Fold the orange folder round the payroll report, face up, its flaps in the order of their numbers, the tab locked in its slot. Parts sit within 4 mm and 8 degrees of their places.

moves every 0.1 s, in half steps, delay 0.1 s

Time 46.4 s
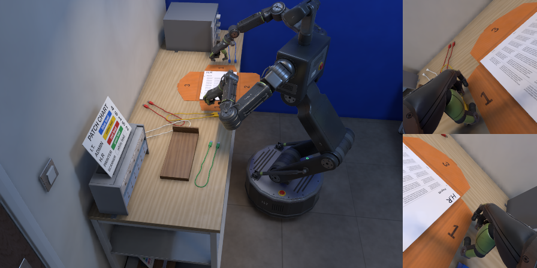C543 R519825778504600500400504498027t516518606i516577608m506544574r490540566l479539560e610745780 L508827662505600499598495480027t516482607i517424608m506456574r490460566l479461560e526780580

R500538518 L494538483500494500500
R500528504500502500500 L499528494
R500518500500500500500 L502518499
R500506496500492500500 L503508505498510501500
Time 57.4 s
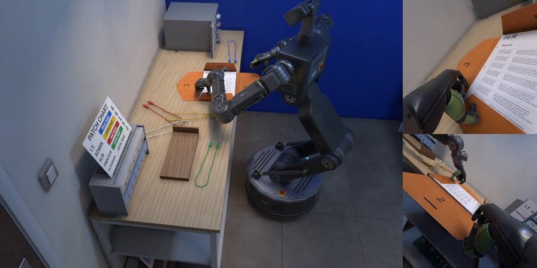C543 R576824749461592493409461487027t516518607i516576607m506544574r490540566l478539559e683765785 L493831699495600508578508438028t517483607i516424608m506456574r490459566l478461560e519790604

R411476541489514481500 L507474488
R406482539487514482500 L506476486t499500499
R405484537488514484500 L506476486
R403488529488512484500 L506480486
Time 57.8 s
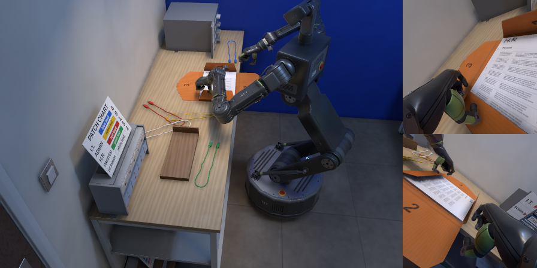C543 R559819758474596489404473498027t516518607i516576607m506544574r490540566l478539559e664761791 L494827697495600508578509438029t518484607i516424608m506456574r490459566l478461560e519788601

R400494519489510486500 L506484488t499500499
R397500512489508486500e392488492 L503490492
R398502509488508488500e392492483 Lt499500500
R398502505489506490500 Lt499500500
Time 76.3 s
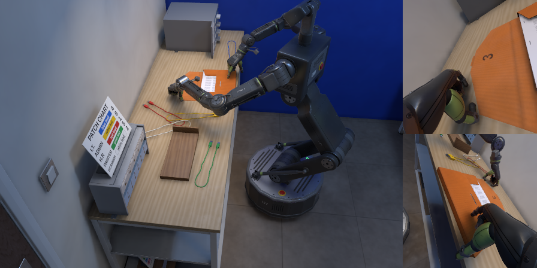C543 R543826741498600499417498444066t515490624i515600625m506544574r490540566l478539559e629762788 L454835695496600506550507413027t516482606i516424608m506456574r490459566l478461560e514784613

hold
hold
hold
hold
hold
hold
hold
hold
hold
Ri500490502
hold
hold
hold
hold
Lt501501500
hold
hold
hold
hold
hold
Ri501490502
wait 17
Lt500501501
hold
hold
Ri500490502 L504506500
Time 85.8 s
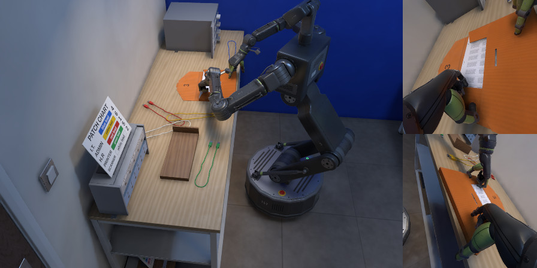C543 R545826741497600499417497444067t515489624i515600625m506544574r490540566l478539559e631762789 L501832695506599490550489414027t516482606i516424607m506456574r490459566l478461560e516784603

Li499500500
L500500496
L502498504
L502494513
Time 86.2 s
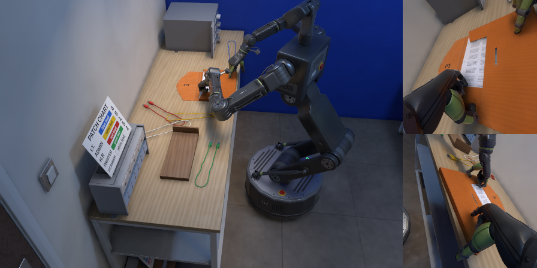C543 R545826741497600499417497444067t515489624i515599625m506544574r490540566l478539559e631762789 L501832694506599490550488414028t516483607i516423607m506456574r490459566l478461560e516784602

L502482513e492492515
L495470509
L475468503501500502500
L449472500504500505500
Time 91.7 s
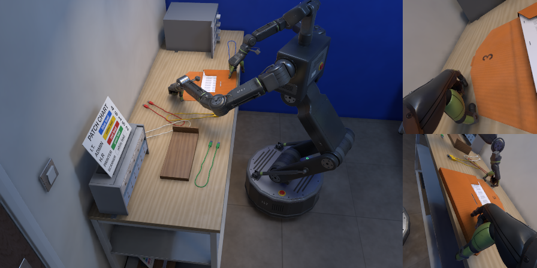C543 R545826741497600499417497444067t515489624i515599625m506544574r490540566l478539559e632763789 L455835695496600506550507414028t515483607i516423608m506456574r490459566l478461560e514784612

L510502502
hold
hold
L505500502497500499500t502501500
L505500502496500497500
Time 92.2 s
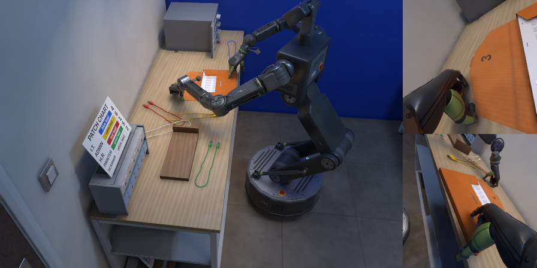C543 R545826741497600499417496444067t515489624i515599625m506544574r490540566l478539559e632763789 L456835696496600506550507414027t514482607i516423608m506456574r490459566l478461560e514784612

L505498502493500495500t503501500
L505496502488500493500
L506492504481500489500t504502500
L506490504475500485500
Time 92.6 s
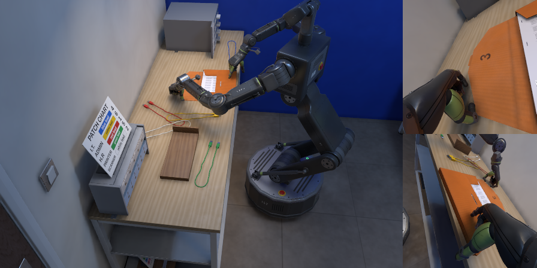C543 R545826741497600498417496444067t515489624i515598626m506544574r490540566l478539559e632763789 L456836695499600501550501413027t515482606i516423608m506456574r490459566l478461560e513783614

L508490503481500483500
L508490503487500482500t504502500
L507490501489500481500
L508490503491500482500t504502500
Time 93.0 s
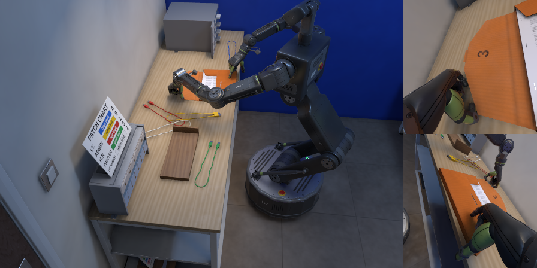C543 R545826741497600498417496444066t515489624i515598626m506544574r490540566l478539559e632763789 L457834695511599488549484414027t515482606i516423608m506456574r490459566l478461560e511780623

L512482501499498480500t504502500
L514472502508496480500
Ri501492502 L518462500514496487500t505502500e498490481
L522458500515494495500
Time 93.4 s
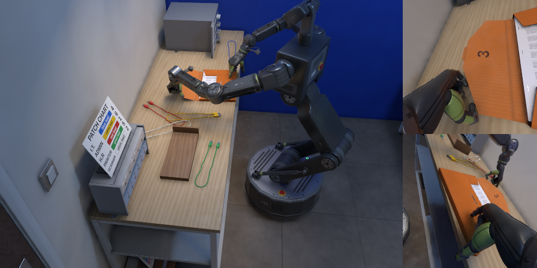C543 R545826741497600498417496444066t515489624i516598626m506544574r490540566l478539559e632763789 L458831695524596487547477415028t515483607i516423608m506456574r490459566l478461560e510778628

L529454499515492504500
L531454496515490508500t499500500
L535454494513490509500t496499500
L539458494510492511500
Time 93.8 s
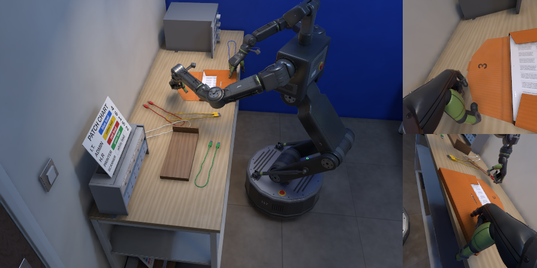C543 R545826741497600498417496444067t515489624i515598626m506544574r490540566l478539559e632763789 L462823695525597498550485415029t520484607i516423608m506456574r490459566l478461560e511777617

Ri501492501 L542466495507494510500
L544474494506494508500
Ri501493501 L540480496506494508500
L536486496504494509500
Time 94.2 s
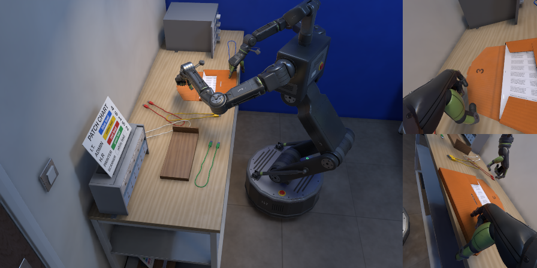C543 R545826741497600498417496444066t515489624i515598626m506544574r490540566l478539559e632763789 L471815694516598507556496418028t516483607i516423608m506456574r490459566l478461560e513777605

Ri501492502 L526492499
Ri501491502 L517496498
L511498499
L504498500
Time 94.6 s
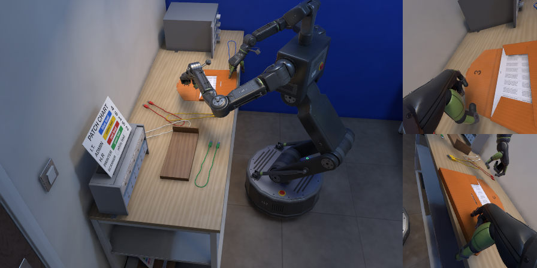C543 R545826741497600498417496444067t515489624i515598626m506544574r490540566l478539559e632763789 L477813693512599509559500419028t516483607i516423608m506456574r490459566l478461560e514776600

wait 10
L502498499
hold
hold
hold
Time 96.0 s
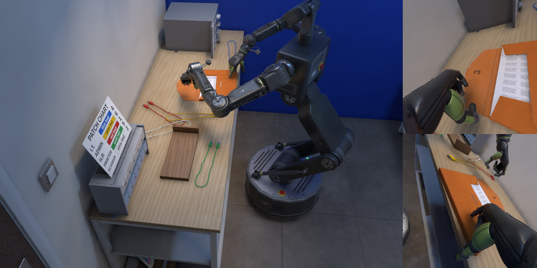C543 R545826741497600498417496444066t515489624i515598626m506544574r490540566l478539559e632763789 L477813693512599509559500419028t516483607i516423608m506456574r490459566l478461560e514776600

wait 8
Ri500491502
hold
hold
Ri501492501
Ri501493501
hold
hold
hold
hold
hold
Ri501492502
hold
hold
hold
hold
hold
Ri501493501
hold
Ri501494501
hold
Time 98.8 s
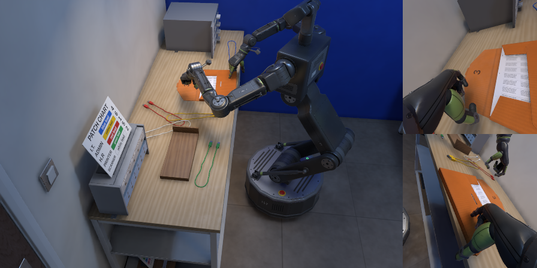C543 R545826741497600498417496444066t515489624i515598626m506544574r490540566l478539559e632763789 L477813693512599509559500419028t516483607i516423608m506456574r490459566l478461560e514776600

hold
Ri501493502
hold
Ri501492502
hold
Ri501493501 L500500500
R503514501i501494501 L485510501499500503500
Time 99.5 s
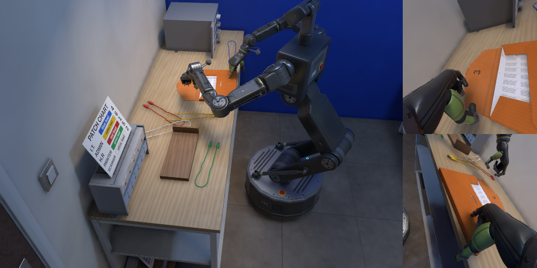C543 R545826741497600498417496444066t515489624i515598626m506544574r490540566l478539559e632763789 L477813693512599509559500419028t516483607i516423608m506456574r490459566l478461560e514776600

R501514502i501495501 L464524504497502508500
R500516500 L440540505495504513500
R500516500 L421552507494506516500
L420558505494506516500
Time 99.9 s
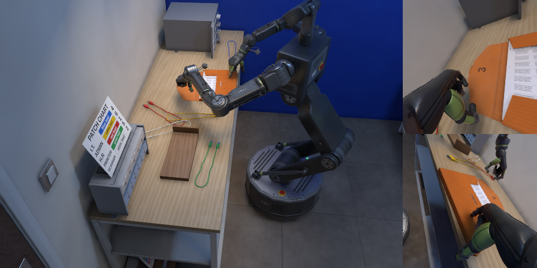C543 R544826741496600498417496444066t515489624i516597626m506544574r490540566l478539559e631763789 L467820694506600506557502418028t516483607i516423608m506456574r490459566l478461560e514778604

L431556504496506515500
L459550502499506512500e499512525
Ri500497500 L485544501501504506500
L498532501504504505500
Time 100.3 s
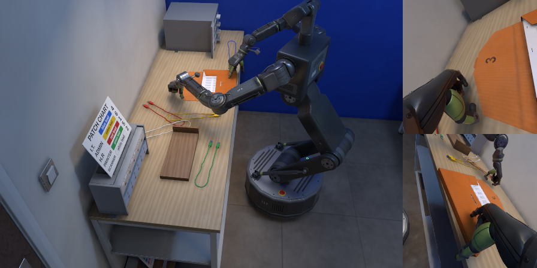C543 R544826741496600498417496444066t515489624i516596626m506544574r490540566l478539559e631763789 L455832695498600504553505415028t516483607i516423608m506456574r490459566l478461560e513782612

Ri500498500 L503524501
Ri499497501 L500512500
hold
Ri500496501
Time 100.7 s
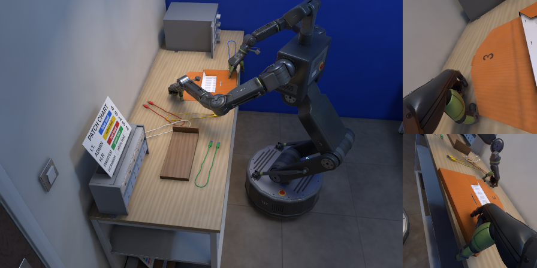C543 R544826741496600498417496444066t515489624i515597626m506544574r490540566l478539559e631763789 L455835695496600506551507414028t516483607i516423608m506456574r490459566l478461560e514784612

R501516502
hold
hold
hold
Lt500500499
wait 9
Ri499496501
Lt500501500
hold
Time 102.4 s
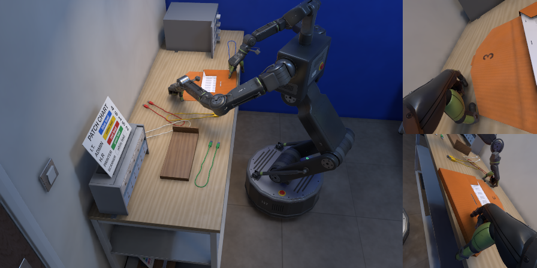C543 R544826741496600498417496444066t515489624i515597626m506544574r490540566l478539559e631763789 L455835695496600506551507414027t516482606i516423608m506456574r490459566l478461560e514784612

hold
Ri500497500
hold
Ri500498500
hold
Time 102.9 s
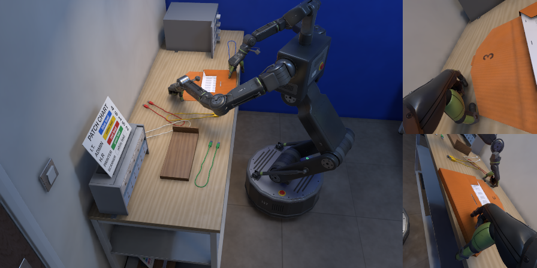C543 R544826741496600498418496444066t515489624i515597626m506544574r490540566l478539559e631763789 L455835695496600506551507414028t516483606i516423608m506456574r490459566l478461560e514784612

Ri500497501
Ri500496501
L502504499
Ri500495501
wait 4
L505502502500502500500
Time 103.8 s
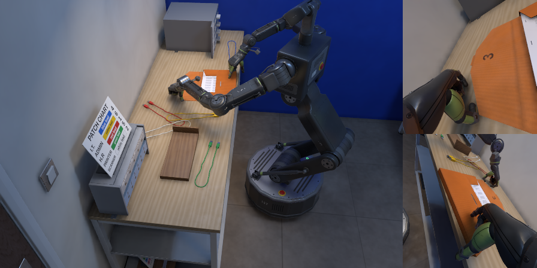C543 R544826741496600498417496444066t515489624i515597626m506544574r490540566l478539559e631763789 L455835695496600506551507414028t516483606i516423608m506456574r490459566l478461560e514784612

L510502502
L512500503
Ri501495501 L512500503
hold
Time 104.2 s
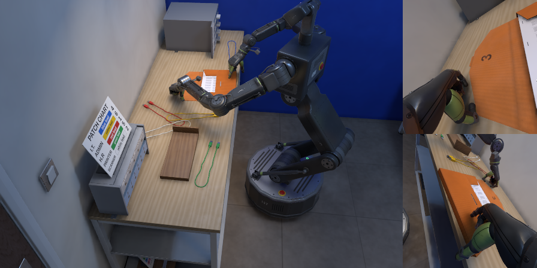C543 R544826741496600498418496444066t515489624i515597626m506544574r490540566l478539559e631763789 L456835695496600506550507414028t515482606i516423608m506456574r490459566l478461560e514784612

Ri500495501 L507500501
Lt503501501
L505500502
Lt504502501
hold
Lt504502500
Lt504502500
Lt505502500
hold
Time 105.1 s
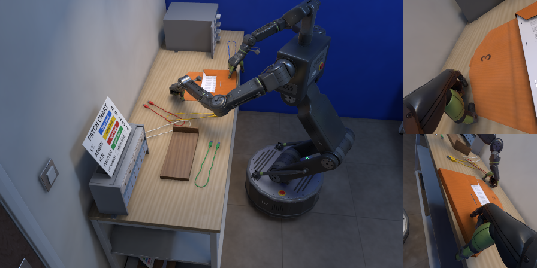C543 R544826741496600498417496444066t515489623i515596626m506544574r490540566l478539559e631763789 L457835695496600506550507414027t514482606i516423608m506456574r490459566l478461560e514784611

Lt506503500
hold
Lt506503500
Lt506503500
hold
Ri500496501 Lt507503500
hold
hold
Ri500497500
hold
Ri500498500 Lt507503500
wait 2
Ri500497501
Ri500496501
hold
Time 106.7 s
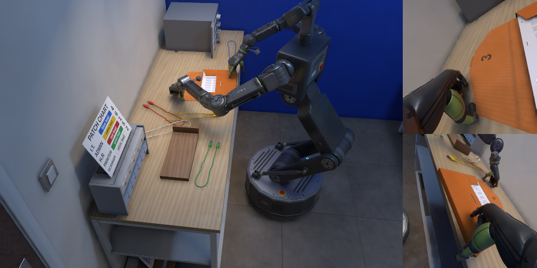C543 R544826741496600498417496444066t515489623i515597626m506544574r490540566l478539559e631763789 L456835695496600506550507414027t516482607i516423608m506456574r490459566l478461560e514784611

Lt507504499
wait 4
Ri499496501
hold
hold
hold
Ri500497500 Lt506503499
Ri500498500
hold
hold
hold
Lt505504500
hold
hold
hold
Ri500497501
Ri500496501 Lt505503499
hold
hold
Ri500497500
hold
L508500503499498498500
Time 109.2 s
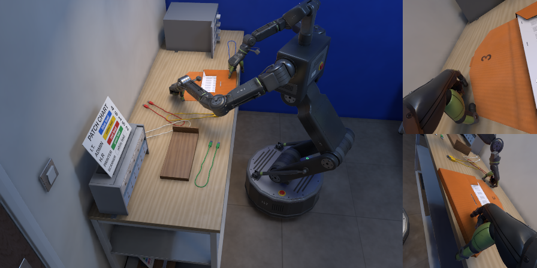C543 R544826741496600498417496444066t515489623i515596626m506544574r490540566l478539559e631763789 L456835695496600506550507414028t516483607i516423608m506456574r490459566l478461560e514784611

L509498505496498497500
L509498505493500495500
Ri500496501 L509496505487500491500
Ri500495501 L509494505480498487500
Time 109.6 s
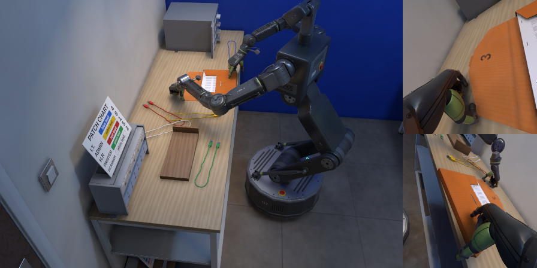C543 R544826741496600498417496444066t515489623i515596626m506544574r490540566l478539559e631763789 L456835695497600503550504414028t516483607i516423608m506456574r490459566l478461560e514783613

L510490506477498484500
Ri500494501 L511490504481500483500
L511490504487500482500t505502499
L511492504490500480500
